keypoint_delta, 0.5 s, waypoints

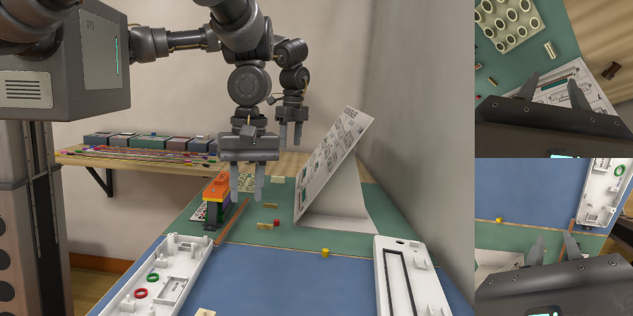R 23 217 616, 0 100 0, -98 0 -18, 36. L 180 195 1083, 0 100 0, 78 0 62, 55. Camera 337, 1 23 97, 100 -3 0

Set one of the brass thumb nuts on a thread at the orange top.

R539500374495499512504499485 L500500500
